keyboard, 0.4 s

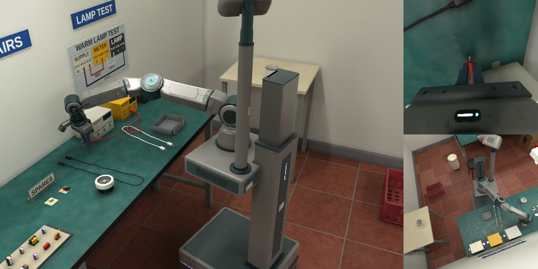R -553 971 1587, 8 98 20, -78 -6 62, 11. Base. Camera 1008, -1 51 86, 100 1 0

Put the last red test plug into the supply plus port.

> d26 r4 s7 e15 x11
